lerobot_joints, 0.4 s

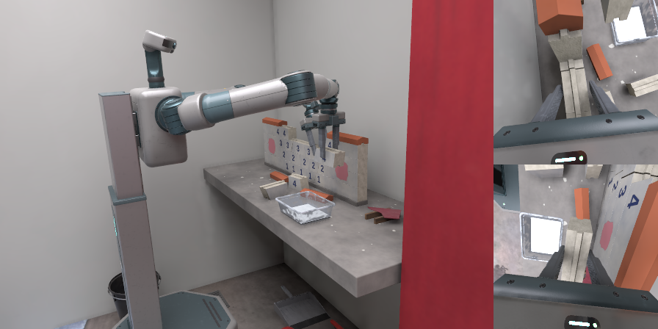R joints 106 44 -107 91 -79 84 -45, 657 -309 227, 0 0 -100, 100 -1 0, 49. L joints 93 2 -102 45 -60 68 127, 773 -90 181, 0 -41 -91, -100 1 0, 64. Torso joints 723. Base. Camera -245 -1559 592, 38 89 -25, 91 -41 -6
{"right_j1.pos": 105.7, "right_j2.pos": 44.4, "right_j3.pos": -106.9, "right_j4.pos": 90.8, "right_j5.pos": -79.0, "right_j6.pos": 84.3, "right_j7.pos": -45.5, "right_grip.pos": 39, "left_j1.pos": 92.9, "left_j2.pos": 1.7, "left_j3.pos": -102.3, "left_j4.pos": 45.1, "left_j5.pos": -60.1, "left_j6.pos": 67.6, "left_j7.pos": 126.7, "left_grip.pos": 50, "t1.pos": 722.7, "forward.pos": 0.0, "left.pos": 0.0, "turn_left.pos": 0.0}

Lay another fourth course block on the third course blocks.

{"right_j1.pos": 105.8, "right_j2.pos": 44.5, "right_j3.pos": -106.9, "right_j4.pos": 90.9, "right_j5.pos": -79.0, "right_j6.pos": 84.3, "right_j7.pos": -45.4, "right_grip.pos": 31, "left_j1.pos": 97.2, "left_j2.pos": 3.6, "left_j3.pos": -101.6, "left_j4.pos": 49.1, "left_j5.pos": -59.2, "left_j6.pos": 69.5, "left_j7.pos": 130.4, "left_grip.pos": 53, "t1.pos": 722.9, "forward.pos": 0.0, "left.pos": -0.1, "turn_left.pos": 0.0}
